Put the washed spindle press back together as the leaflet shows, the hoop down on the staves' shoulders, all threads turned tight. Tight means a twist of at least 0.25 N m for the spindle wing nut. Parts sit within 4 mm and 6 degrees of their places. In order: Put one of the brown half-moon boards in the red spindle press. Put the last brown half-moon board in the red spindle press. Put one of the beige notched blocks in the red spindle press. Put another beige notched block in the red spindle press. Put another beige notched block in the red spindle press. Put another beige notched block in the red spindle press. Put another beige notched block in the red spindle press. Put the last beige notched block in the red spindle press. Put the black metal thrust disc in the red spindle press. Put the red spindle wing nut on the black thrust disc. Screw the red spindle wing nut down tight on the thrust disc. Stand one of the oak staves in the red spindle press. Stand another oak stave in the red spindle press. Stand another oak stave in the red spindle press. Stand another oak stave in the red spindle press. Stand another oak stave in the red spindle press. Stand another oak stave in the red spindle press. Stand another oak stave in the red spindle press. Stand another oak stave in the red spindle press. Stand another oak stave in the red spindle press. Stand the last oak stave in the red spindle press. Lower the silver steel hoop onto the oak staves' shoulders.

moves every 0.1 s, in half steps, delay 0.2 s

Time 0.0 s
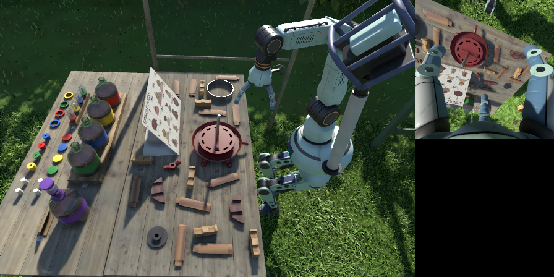C552 R556678443499600500482500402142t500418647i571541647m429541647e637629472

hold
R500496500
R500486500e501486498
R500472500e501470498
R500460500e501460498
R500450500e499460497
R498450499e499460497
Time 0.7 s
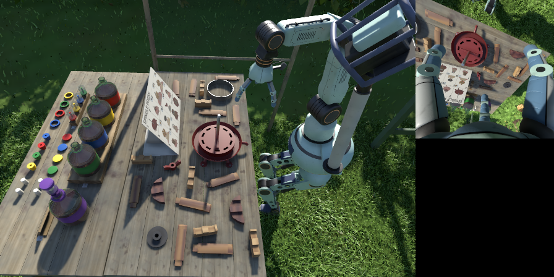C552 R556674443499600500482500402142t500418647i571541647m429541647e637626472

R498452499e499460497
R499456502e501460498
R499458502e503458499
R500458500e503456499
R500456500e503454499
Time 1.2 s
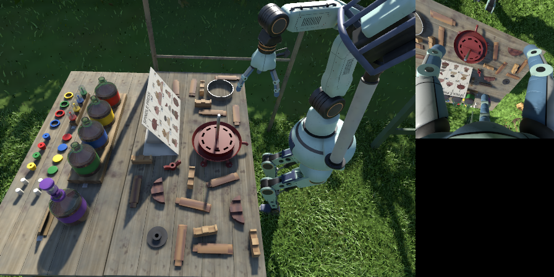C552 R556660443499600500482500402142t500418647i571541647m429541647e636615471

R500458500e503454499
R498462499e503454499
R500464500e503452499
R500474500e505452498
R500490500e504470500
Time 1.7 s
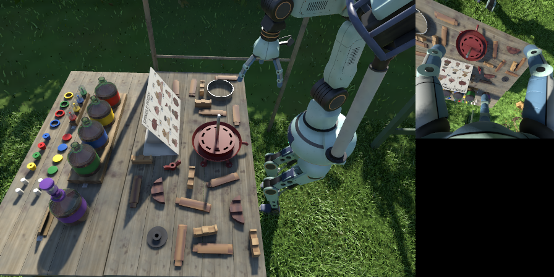C552 R556649443499600500482500402142t500418647i571541647m429541647e637602471

R500500500
hold
hold
hold
R496500500t500501500i499500500m501500500
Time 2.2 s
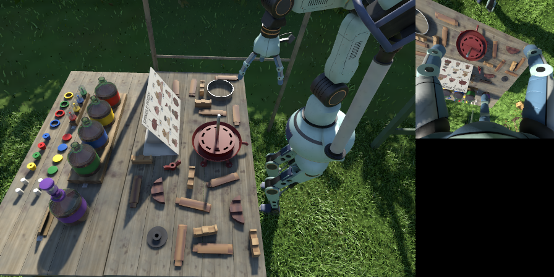C552 R556647443499600500482500402142t500418647i571541647m429541647e637595470

R496510494500496500500t500512500i490494500m510494500
R500524487500490500500t500504501i494497502m506497502
R498544472501480498500t500501499i498499499m502499499
R494564462499474497500t500501499i498499499m502499499
R491582454499468497500i498499499m502499499
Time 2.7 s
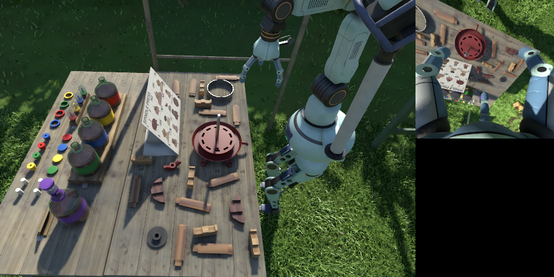C552 R556651441500600500487500401133t500425647i564537648m436537648e637596470

R492592447499462497500t500504500i497498500m503498500
R492596443499460497500t500502501i497498501m503498501
R490598442498460499500t500508502i489493502m511493502
R491598445496460498500t500501500i498499500m502499500
R491598445497460496500t500507501i491495501m509495501
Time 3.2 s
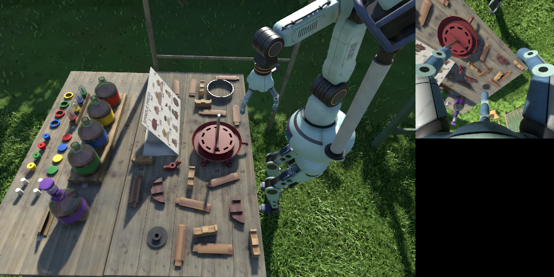C552 R553675427503600501521500402125t500428647i560535647m440535647e628596467

R491596445497460496500t500498499i505503499m495503499
R491596445496462498500
R489596444496462498500i506504498m494504498
R491596445496460498500
R489598444496460498500
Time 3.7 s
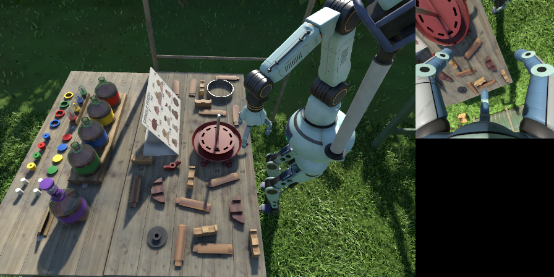C552 R551702411506600500555497417121t500431647i559534648m441534648e613601456

R489598444496460498500
R489596444496462498500
R491596445496462498500
R491598445495460497500
R489598444495460497500
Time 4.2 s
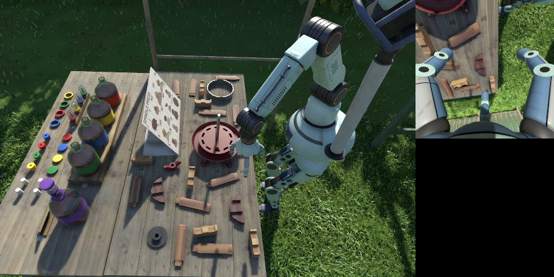C552 R548729396508600501582494444124t500430647i560535646m440535646e597612441

R489596444495462497500
R489598444495462497500
R489598444494460499500
R491596445494462499500
R490586451494466499500
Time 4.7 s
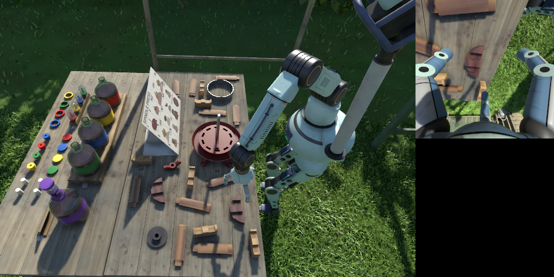C552 R546756380512599501597489479124t500430647i560535646m440535646e583631424

R491572458495470497500
R494550471496480498500
R496532480497488501500
R498514490
hold
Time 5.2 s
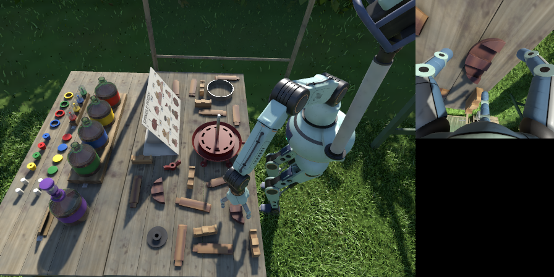C552 R544776369513599501599486506124t500430647i560535646m440535646e577650412

R499500502
hold
hold
hold
Rt500514502i501500500m499500500
hold
